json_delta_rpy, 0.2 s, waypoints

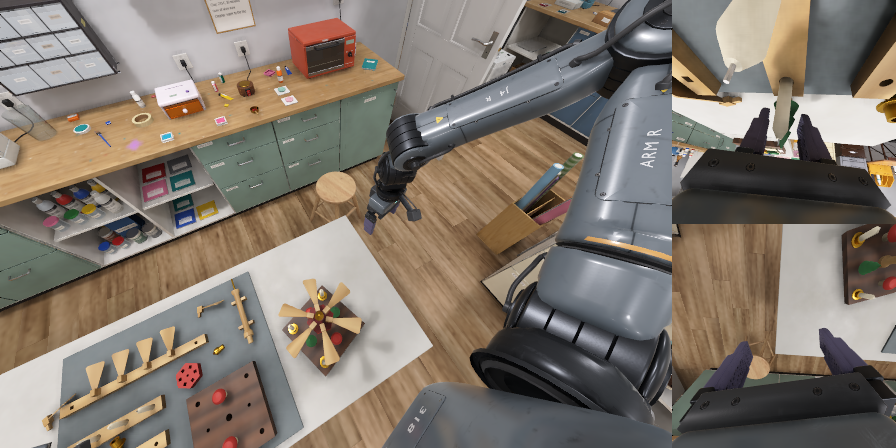R 370 -385 297, 0 0 -100, 0 100 0, 94. L 560 673 55, 30 52 -79, -86 50 0, 40. Base. Camera 209 -47 861, 37 -35 -86, -69 -72 0

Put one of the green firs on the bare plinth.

{"left": {"position": {"x": 0.9, "y": 0.6, "z": -2.6}, "rotation": {"roll": -0.2, "pitch": 0.2, "yaw": -0.2}, "grip": 0.00}}
